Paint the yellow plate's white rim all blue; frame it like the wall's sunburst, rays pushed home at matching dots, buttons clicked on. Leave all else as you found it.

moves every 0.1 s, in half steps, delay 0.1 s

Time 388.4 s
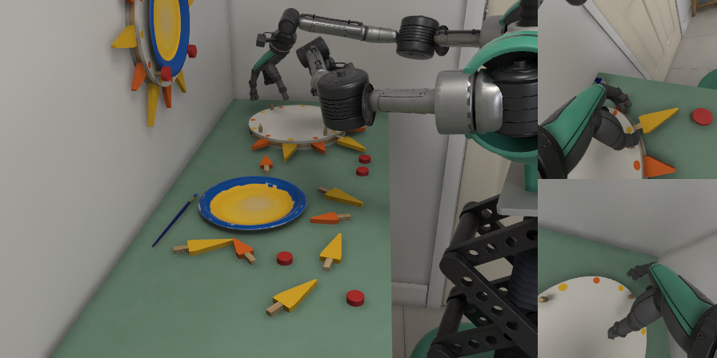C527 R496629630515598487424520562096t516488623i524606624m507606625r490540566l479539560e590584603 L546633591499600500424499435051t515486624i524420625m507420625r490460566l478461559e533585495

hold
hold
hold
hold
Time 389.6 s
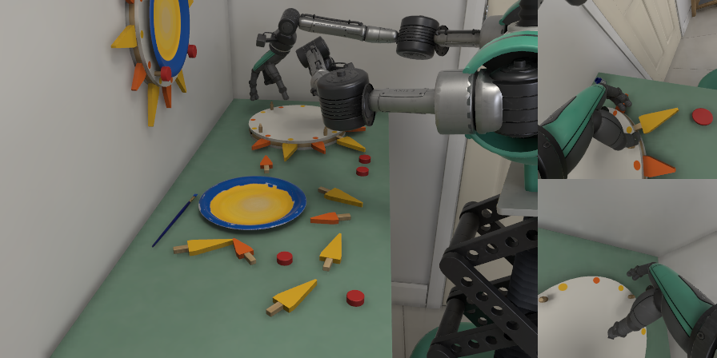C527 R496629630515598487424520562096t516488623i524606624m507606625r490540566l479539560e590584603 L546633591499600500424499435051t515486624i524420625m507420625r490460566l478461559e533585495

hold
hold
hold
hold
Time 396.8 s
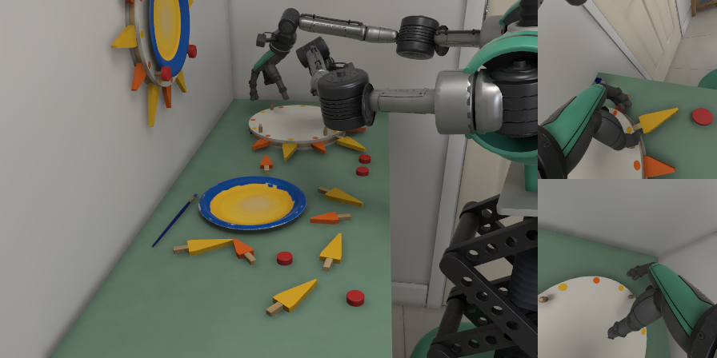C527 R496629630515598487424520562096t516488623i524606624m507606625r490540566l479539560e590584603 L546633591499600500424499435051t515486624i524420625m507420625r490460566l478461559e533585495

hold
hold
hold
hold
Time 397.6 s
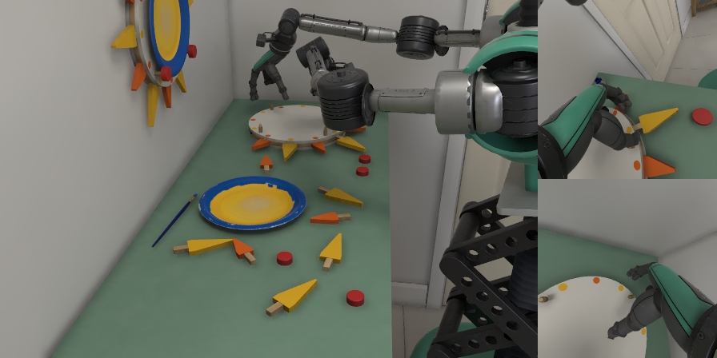C527 R496629630515598487424520562096t516488623i524606624m507606625r490540566l479539560e590584603 L546633591499600500424499435051t515486624i524420625m507420625r490460566l478461559e533585495

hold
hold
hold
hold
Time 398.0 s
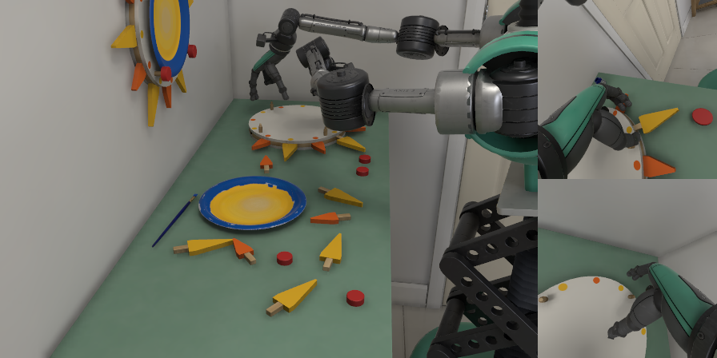C527 R496629630515598487424520562096t516488623i524606624m507606625r490540566l479539560e590584603 L546633591499600500424499435051t515486624i524420625m507420625r490460566l478461559e533585495

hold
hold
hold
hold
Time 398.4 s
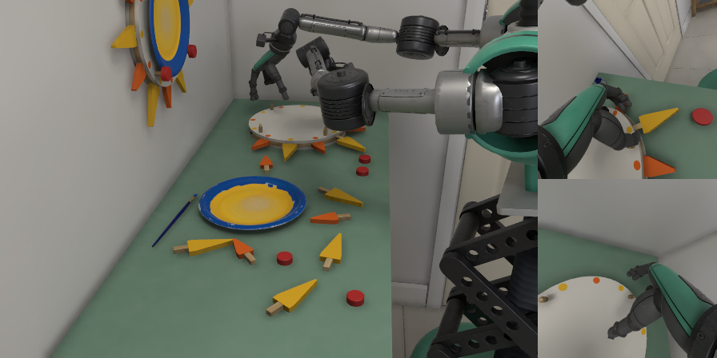C527 R496629630515598487424520562096t516488623i524606624m507606625r490540566l479539560e590584603 L546633591499600500424499435051t515486624i524420625m507420625r490460566l478461559e533585495

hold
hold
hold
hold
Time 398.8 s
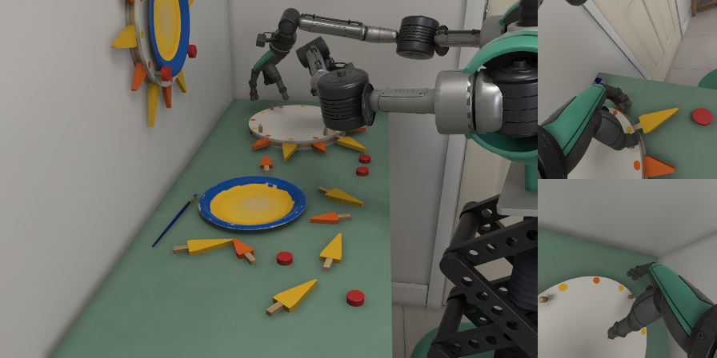C527 R496629630515598487424520562096t516488623i524606624m507606625r490540566l479539560e590584603 L546633591499600500424499435051t515486624i524420625m507420625r490460566l478461559e533585495

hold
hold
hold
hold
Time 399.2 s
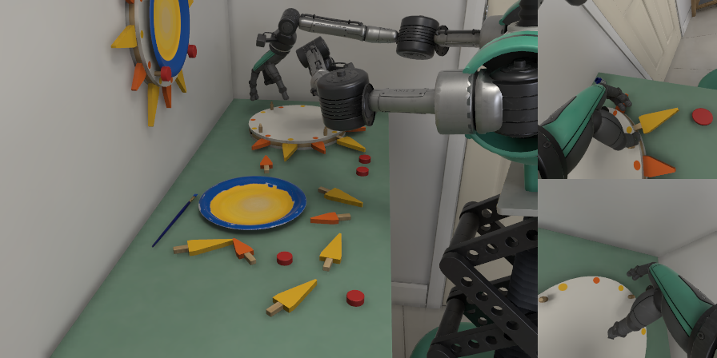C527 R496629630515598487424520562096t516488623i524606624m507606625r490540566l479539560e590584603 L546633591499600500424499435051t515486624i524420625m507420625r490460566l478461559e533585495

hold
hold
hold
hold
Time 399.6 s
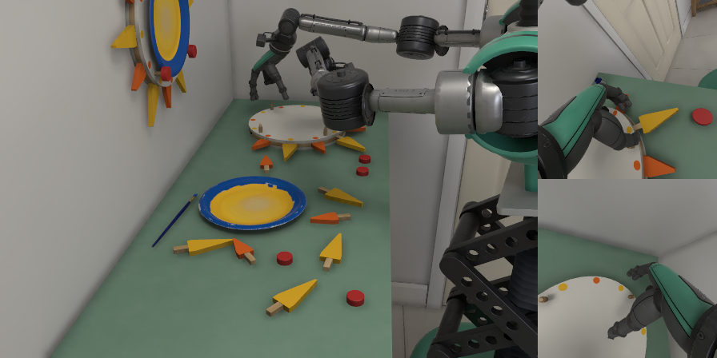C527 R496629630515598487424520562096t516488623i524606624m507606625r490540566l479539560e590584603 L546633591499600500424499435051t515486624i524420625m507420625r490460566l478461559e533585495

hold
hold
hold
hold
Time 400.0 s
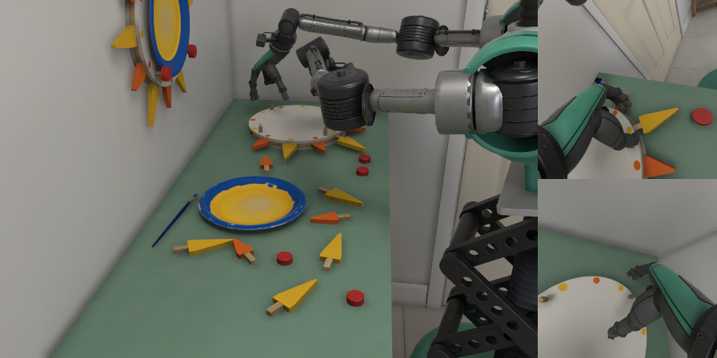C527 R496629630515598487424520562096t516488623i524606624m507606625r490540566l479539560e590584603 L546633591499600500424499435051t515486624i524420625m507420625r490460566l478461559e533585495

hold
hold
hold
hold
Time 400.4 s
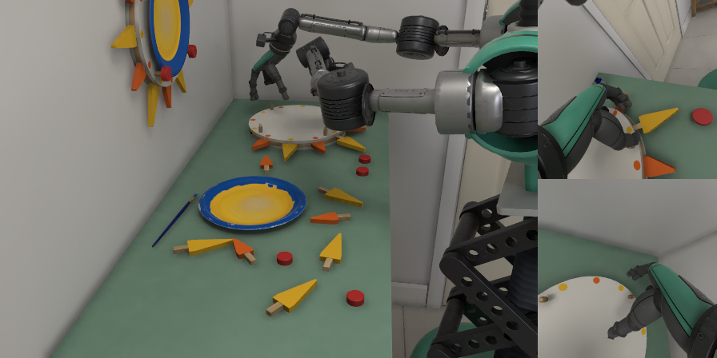C527 R496629630515598487424520562096t516488623i524606624m507606625r490540566l479539560e590584603 L546633591499600500424499435051t515486624i524420625m507420625r490460566l478461559e533585495

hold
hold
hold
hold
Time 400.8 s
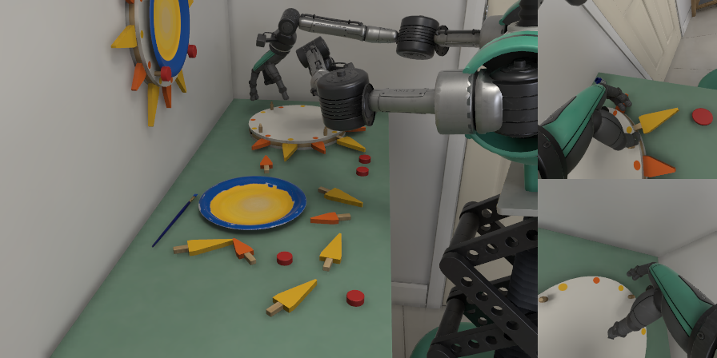C527 R496629630515598487424520562096t516488623i524606624m507606625r490540566l479539560e590584603 L546633591499600500424499435051t515486624i524420625m507420625r490460566l478461559e533585495

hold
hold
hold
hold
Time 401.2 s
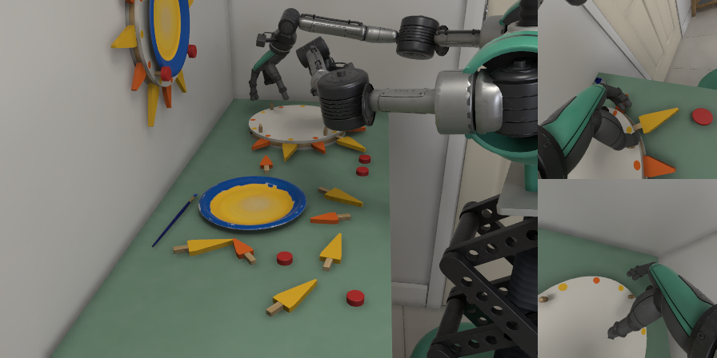C527 R496629630515598487424520562096t516488623i524606624m507606625r490540566l479539560e590584603 L546633591499600500424499435051t515486624i524420625m507420625r490460566l478461559e533585495

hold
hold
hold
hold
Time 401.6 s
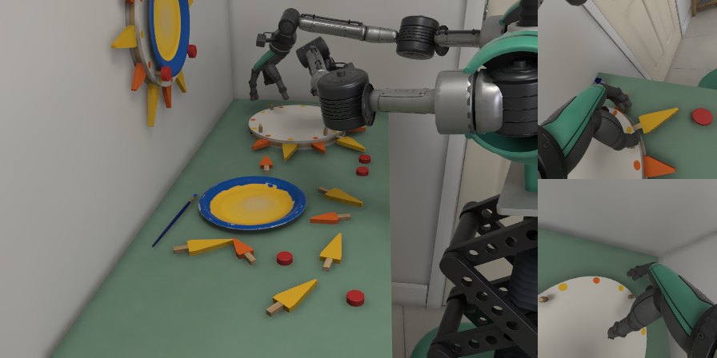C527 R496629630515598487424520562096t516488623i524606624m507606625r490540566l479539560e590584603 L546633591499600500424499435051t515486624i524420625m507420625r490460566l478461559e533585495

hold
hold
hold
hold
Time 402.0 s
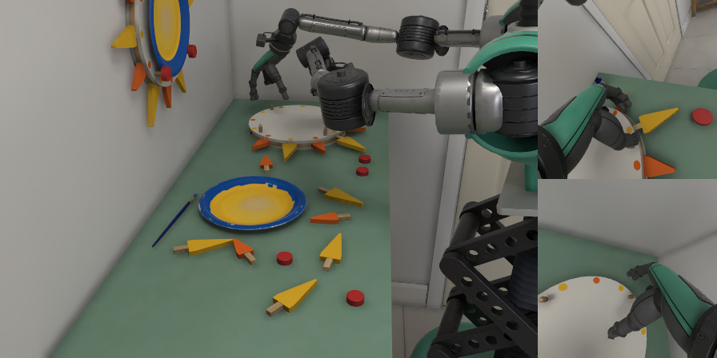C527 R496629630515598487424520562096t516488623i524606624m507606625r490540566l479539560e590584603 L546633591499600500424499435051t515486624i524420625m507420625r490460566l478461559e533585495

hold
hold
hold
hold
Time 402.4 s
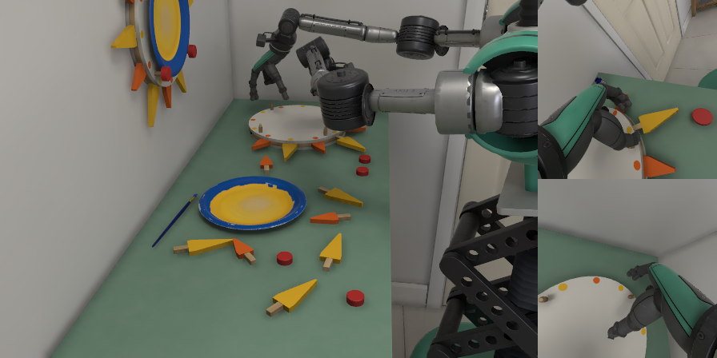C527 R496629630515598487424520562096t516488623i524606624m507606625r490540566l479539560e590584603 L546633591499600500424499435051t515486624i524420625m507420625r490460566l478461559e533585495

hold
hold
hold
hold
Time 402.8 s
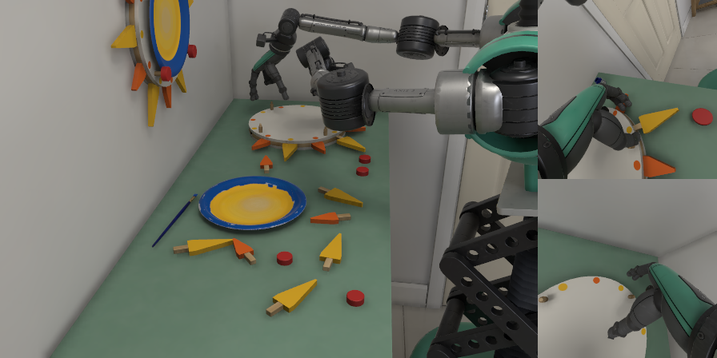C527 R496629630515598487424520562096t516488623i524606624m507606625r490540566l479539560e590584603 L546633591499600500424499435051t515486624i524420625m507420625r490460566l478461559e533585495

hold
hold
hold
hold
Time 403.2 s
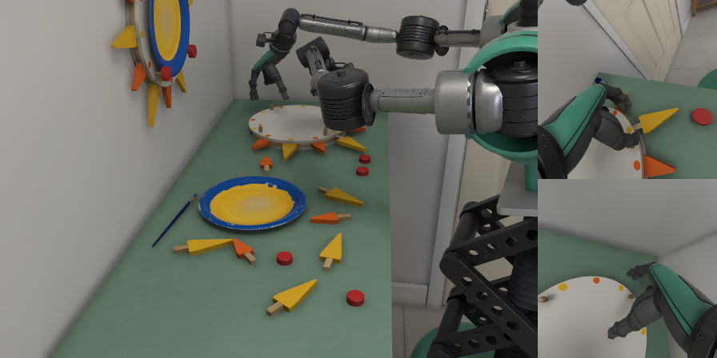C527 R496629630515598487424520562096t516488623i524606624m507606625r490540566l479539560e590584603 L546633591499600500424499435051t515486624i524420625m507420625r490460566l478461559e533585495

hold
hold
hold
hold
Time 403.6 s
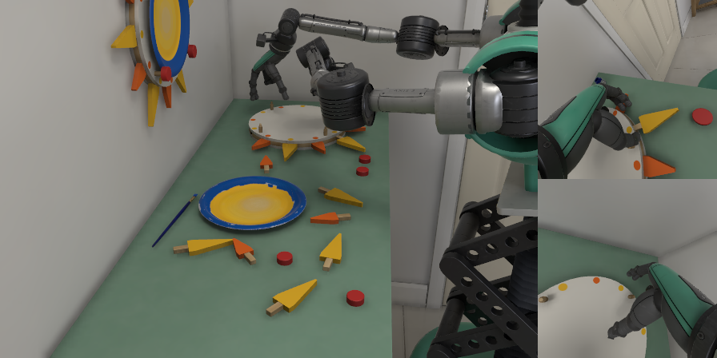C527 R496629630515598487424520562096t516488623i524606624m507606625r490540566l479539560e590584603 L546633591499600500424499435051t515486624i524420625m507420625r490460566l478461559e533585495

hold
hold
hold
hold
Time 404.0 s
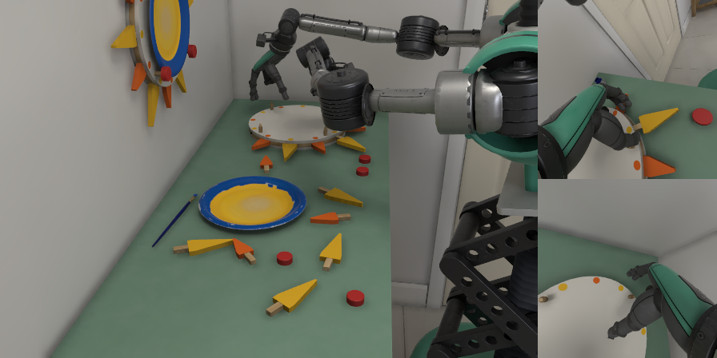C527 R496629630515598487424520562096t516488623i524606624m507606625r490540566l479539560e590584603 L546633591499600500424499435051t515486624i524420625m507420625r490460566l478461559e533585495

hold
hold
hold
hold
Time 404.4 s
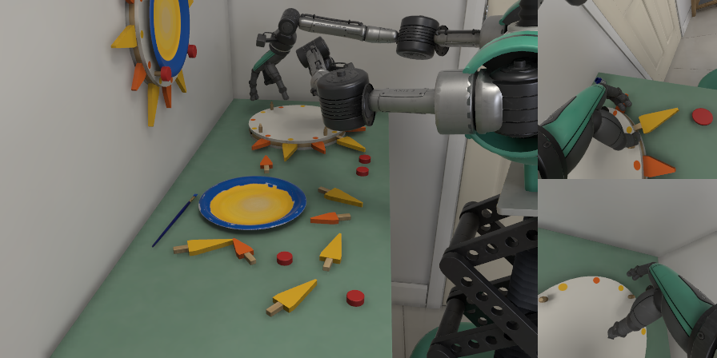C527 R496629630515598487424520562096t516488623i524606624m507606625r490540566l479539560e590584603 L546633591499600500424499435051t515486624i524420625m507420625r490460566l478461559e533585495

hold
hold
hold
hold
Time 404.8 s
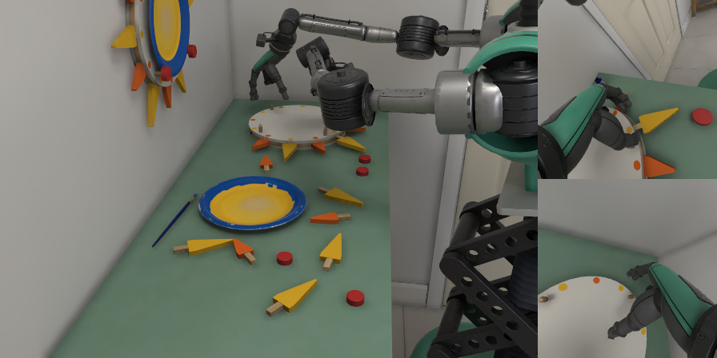C527 R496629630515598487424520562096t516488623i524606624m507606625r490540566l479539560e590584603 L546633591499600500424499435051t515486624i524420625m507420625r490460566l478461559e533585495

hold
R504518498 L503508492499508498500
R505538497 L505516487501518497500
R505554497 L507526479502528495500
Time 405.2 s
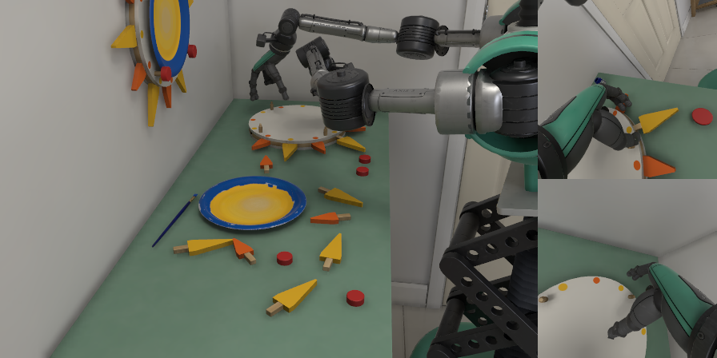C527 R496630630515598487424520562096t516488623i524606624m507606625r490540566l479539560e591584603 L546634591499600500423499436051t515486624i524420625m507420625r490460566l478461559e533585495

R504552498 L506530477504532494500
R505540496 L507530479502530495500
R509524491 L506526486503522496500
L505526491501512497500
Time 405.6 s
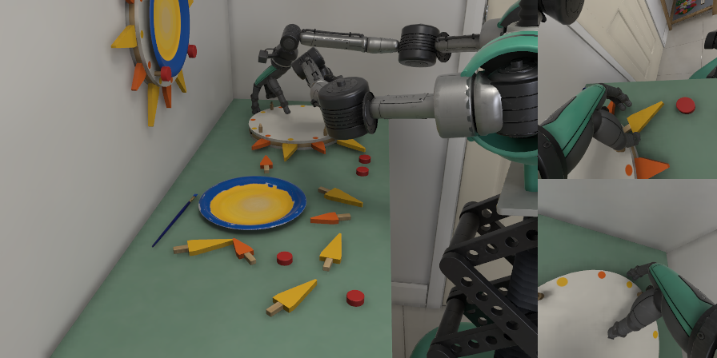C527 R497640629516598487424520562096t516488623i524606624m507606625r490540566l479539560e592590603 L547639587503600501412503452051t515486624i524420625m507420625r490460566l478461559e534590495

R505502497 L502528495
L501520497
hold
hold
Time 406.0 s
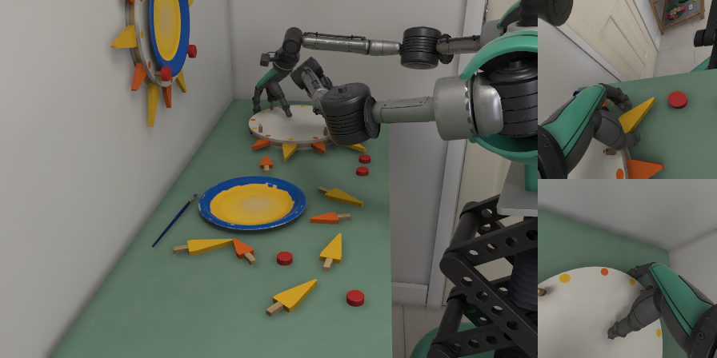C527 R498641629515598487424520562096t516488623i524606624m507606625r490540566l479539560e593591604 L548644586504600501410505457051t515486624i524420625m507420625r490460566l478461559e535593496

Lt500497500i500503500m500503500
Lt500495500i500505500m500505500
Lt500495500m500505500
Lt500495500i500505500m500505500
